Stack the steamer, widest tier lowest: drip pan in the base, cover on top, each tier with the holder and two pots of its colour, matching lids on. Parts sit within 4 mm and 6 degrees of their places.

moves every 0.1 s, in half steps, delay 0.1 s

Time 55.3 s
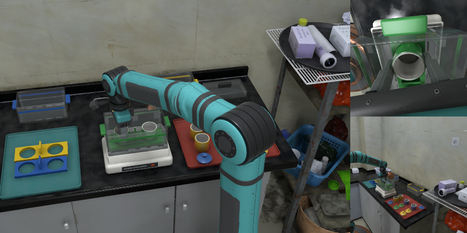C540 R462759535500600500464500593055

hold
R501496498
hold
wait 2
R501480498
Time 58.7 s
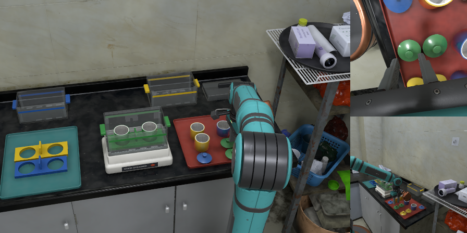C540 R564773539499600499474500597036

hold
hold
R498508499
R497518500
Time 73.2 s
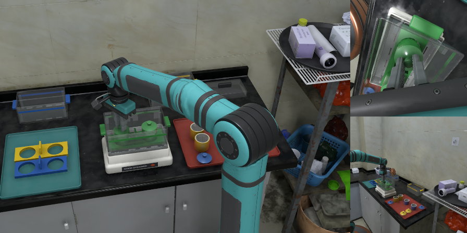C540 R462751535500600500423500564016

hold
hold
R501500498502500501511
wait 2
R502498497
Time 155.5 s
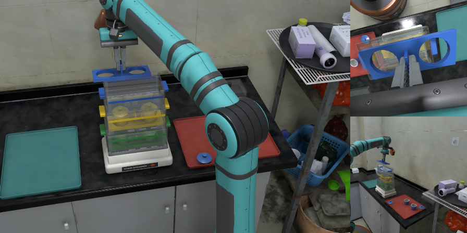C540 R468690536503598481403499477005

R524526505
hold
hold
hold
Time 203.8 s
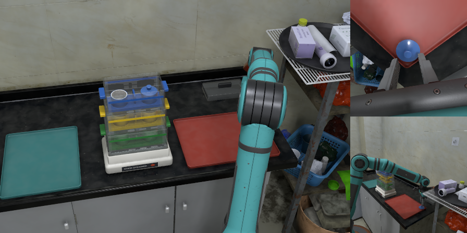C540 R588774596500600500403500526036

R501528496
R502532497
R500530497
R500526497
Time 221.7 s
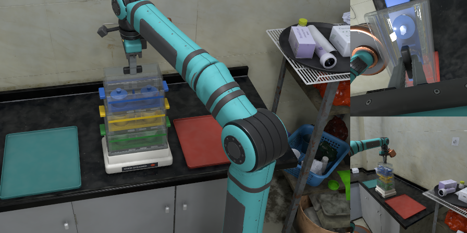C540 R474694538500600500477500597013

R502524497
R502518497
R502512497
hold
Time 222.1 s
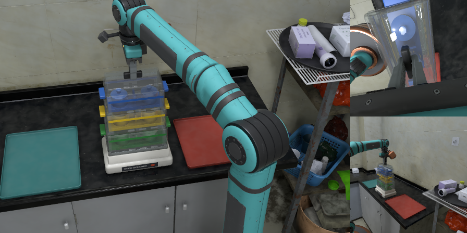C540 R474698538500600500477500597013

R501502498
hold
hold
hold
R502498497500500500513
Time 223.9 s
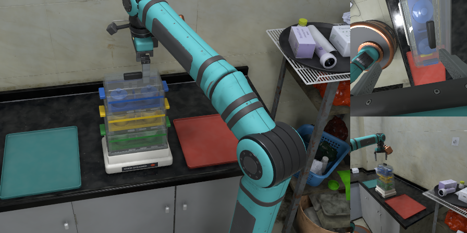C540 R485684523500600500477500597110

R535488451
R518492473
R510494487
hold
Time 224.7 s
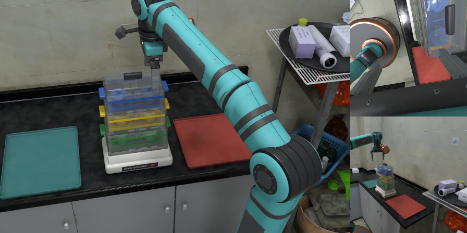C540 R490682516500600500477500597110

hold
hold
hold
hold
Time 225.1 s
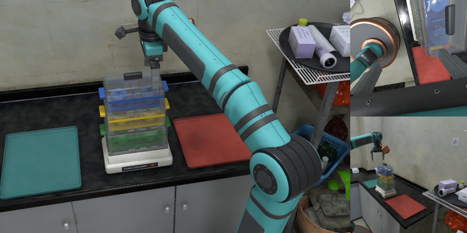C540 R490682516500600500477500597110

done
